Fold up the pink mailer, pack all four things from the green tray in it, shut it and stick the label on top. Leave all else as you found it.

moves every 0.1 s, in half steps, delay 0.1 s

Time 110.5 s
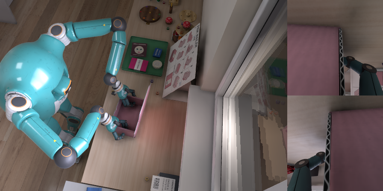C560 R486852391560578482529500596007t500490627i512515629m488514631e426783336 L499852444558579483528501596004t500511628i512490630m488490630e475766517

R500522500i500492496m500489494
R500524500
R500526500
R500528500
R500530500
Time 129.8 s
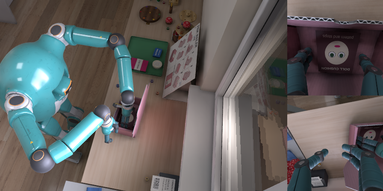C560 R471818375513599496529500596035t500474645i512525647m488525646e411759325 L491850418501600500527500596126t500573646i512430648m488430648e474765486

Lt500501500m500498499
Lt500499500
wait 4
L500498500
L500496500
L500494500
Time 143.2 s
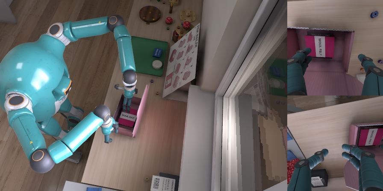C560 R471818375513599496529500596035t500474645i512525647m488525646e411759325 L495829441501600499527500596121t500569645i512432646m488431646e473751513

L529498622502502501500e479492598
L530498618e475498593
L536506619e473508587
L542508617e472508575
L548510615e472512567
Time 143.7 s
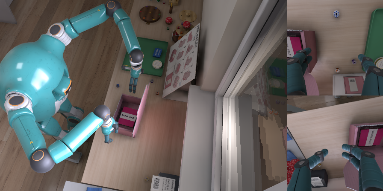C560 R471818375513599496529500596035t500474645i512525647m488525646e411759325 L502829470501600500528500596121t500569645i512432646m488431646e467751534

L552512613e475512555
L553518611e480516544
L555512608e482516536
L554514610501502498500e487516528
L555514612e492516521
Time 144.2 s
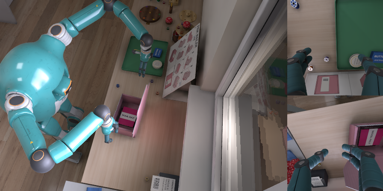C560 R471818375513599496529500596035t500474645i512525647m488525646e411759325 L516832501500600500528500596121t500569645i512432646m488431646e461755548

L553516611
L555514612
L552512606
L547514598
L536512575
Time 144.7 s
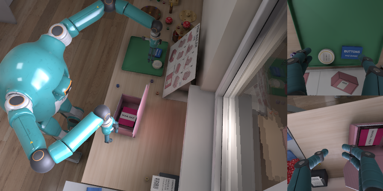C560 R471818375513599496529500596035t500474645i512525647m488525646e411759325 L530836531501600500529500596121t500569645i512432646m488431646e460761552

L524508548e511512486
L513502525
hold
L500502500
L500500500500500500500
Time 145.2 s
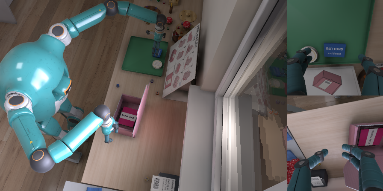C560 R471818375513599496529500596035t500474645i512525647m488525646e411759325 L536838543501600500529500596121t500569645i512432646m488431646e463765549

L500500500
Lt500496500i500505500m500505500
L500504500t500488500i500513500m500512500
L502508501m500512500
L502512501t500491500i500511500m500511500
L502514501t500495500m500505500
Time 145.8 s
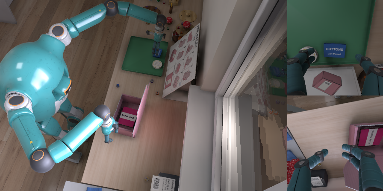C560 R471818375513599496529500596035t500474645i512525647m488525646e411759325 L536838543501600500529500596101t500560646i512442646m488441647e463765549

L502514501t500496500m500504500
L501512503t500500501i500505500m500505500
L501512503t500502500i500501500m500502500
L501512503t500499500i500502500m500502500
L500514500t500489500i500507500m500507500
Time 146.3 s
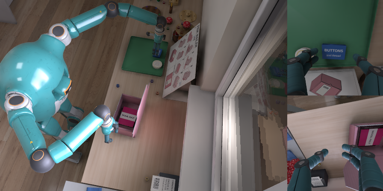C560 R471818375513599496529500596035t500474645i512525647m488525646e411759325 L536842544501600500529500596090t500556646i512449646m488449647e463767548

L500516500t500497499i500499500m500499500
L502522501
L502530501
L500532500t500502500
L500528500
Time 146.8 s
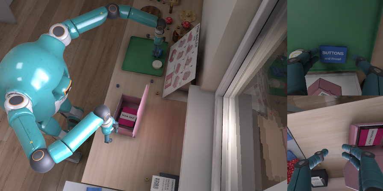C560 R471818375513599496529500596035t500474645i512525647m488525646e411759325 L537848544501600500529500596086t500552645i512449647m488449647e464770548

L499516502i500499500
hold
L500510500
hold
Lt500495500i500505500m500505500
L500504500t500494500i500506500m500506500
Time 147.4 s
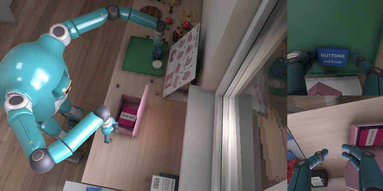C560 R471818375513599496529500596035t500474645i512525647m488525646e411759325 L537850544501600499529501596088t500553645i512449646m488448646e465772547

L500500500
Li500506500m500506500
L499500502i500506500m500506500
Li500506500m500506500
Lt500498500i500506500m500506500
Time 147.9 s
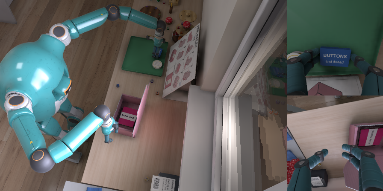C560 R471818375513599496529500596035t500474645i512525647m488525646e411759325 L537850544501600500529500596075t500548645i512456646m488455646e464772548

Lt500497500i500505500m500505500
Lt500501500i500501500m500505500
L500498500t500496500i500503500m500503500
L500496500t500491500i500506500m500505500
L500478500t500487500i500509500m500507500
L500460500m500508500
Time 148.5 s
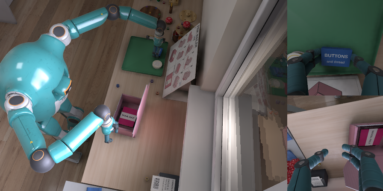C560 R471818375513599496529500596035t500474645i512525647m488525646e411759325 L537849544501600500529500596071t500547645i512459646m488458646e464771548

L500452500t500488499i500510499m500510499
L500456500e498472499
L502472501e499482497
Lt500488499
L500500500
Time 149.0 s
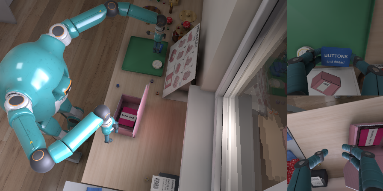C560 R471818375513599496529500596035t500474645i512525647m488525646e411759325 L537839544501600500529500596070t500546645i512460646m488459646e463766549

hold
L497498498
L490486489
L480472476
L463458450
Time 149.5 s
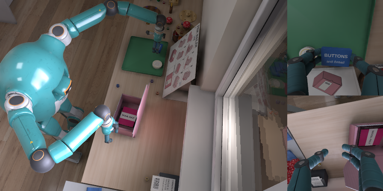C560 R471818375513599496529500596035t500474645i512525647m488525646e411759325 L535837542501600500529500596070t500546645i512460646m488459646e462765549

L449452428499498497500
L445462404
L448480391499498497500e488470504
L449490383499498497500e500476493
L449494383498498499500e510484485
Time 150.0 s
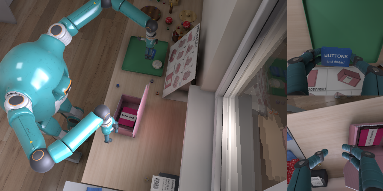C560 R471818375513599496529500596035t500474645i512525647m488525646e411759325 L522829519504600500527499596070t500546645i512460646m488459646e456755555

L448496384498498499500e518488476
L449494385497498498500e520484468
L450496384497498498500e524484458
L450496384e530488448
L455496380499500497500e533490436
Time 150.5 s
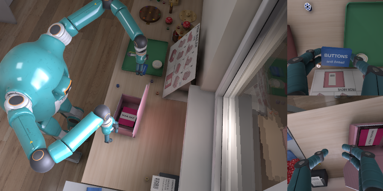C560 R471818375513599496529500596035t500474645i512525647m488525646e411759325 L508827487506600499525500597070t500546645i512460646m488459646e460751547

L462498379e536494424
L473496377e537494407
L482500375e534500401
L487500374e529504393
L489502375e522508391
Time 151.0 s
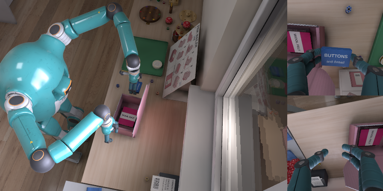C560 R471818375513599496529500596035t500474645i512525647m488525646e411759325 L500827454507600499526499597070t500546645i512460646m488459646e470749525

L488502372e513508385
L489500375498498499500e505512387
L490514392e500522398
L495524414e496526420
L498548447e499534445
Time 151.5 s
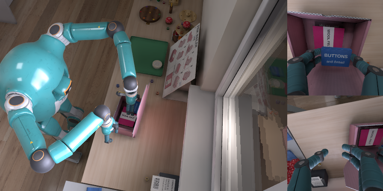C560 R471818375513599496529500596035t500474645i512525647m488525646e411759325 L498828422507600499525499597070t500546645i512460646m488459646e473753494

L499566476e504540472
L503560492e503530488
L503550499
L502536501
L500530500
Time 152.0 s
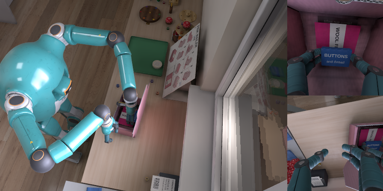C560 R471818375513599496529500596035t500474645i512525647m488525646e411759325 L498843417508600499525499597070t500546645i512460646m488459646e473761485

L500516500
hold
hold
Lt500491500i500507500m500507500
Lt500497500i500502500m500502500
Lt500501500i500499500m500499500
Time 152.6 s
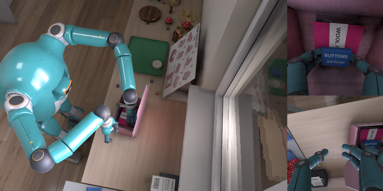C560 R471818375513599496529500596035t500474645i512525647m488525646e411759325 L498845416508600498525500597070t500546645i512460646m488459646e473764485

Lt500502500i500498500m500498500
Lt500503500i500496500m500497500
Lt500504500i500495500m500496500
Lt500504500i500491501m500494500
Lt500502500i500490501
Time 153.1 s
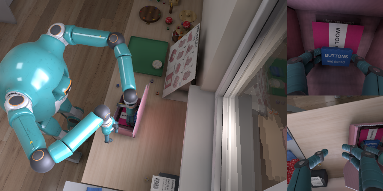C560 R471818375513599496529500596035t500474645i512525647m488525646e411759325 L498845417508600498525500597076t500550645i512458646m488456646e474764485

Lt500499500i500490501
Lt500498500i500491500
Li500492500
hold
hold
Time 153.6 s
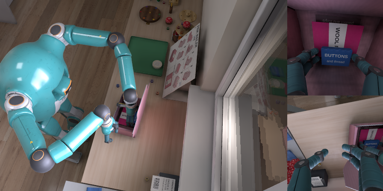C560 R471818375513599496529500596035t500474645i512525647m488525646e411759325 L498845417508600498525500597083t500551645i512449646m488452646e474764485

Li500497500
L498502499
L500498500i500501500
L500492500t500499500i500501500
L500476500t500495500i500504500m500503500
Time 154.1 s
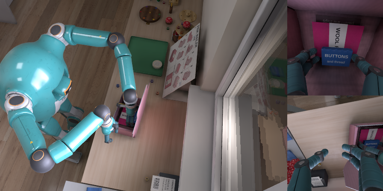C560 R471818375513599496529500596035t500474645i512525647m488525646e411759325 L498845417508600498525500597084t500550645i512446646m488451646e474764485

L498460503t500493500i500505500m500505500
L498440511t500501500i500502500m500501500
L498430522499500502500i500502500m500498500
L503446552501500503500e500462552
L507470582502500504500e501468577
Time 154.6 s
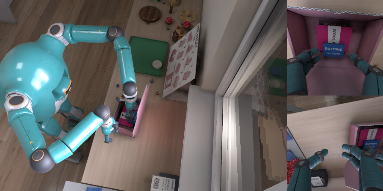C560 R471818375513599496529500596035t500474645i512525647m488525646e411759325 L498830422507600498525500597081t500549646i512450646m488452646e473755493

L510488608501500506500e500476597
L510496622501498506500m500499500
L510496627502498504500
L510498627502500504500
L518500625501498506500e476496598
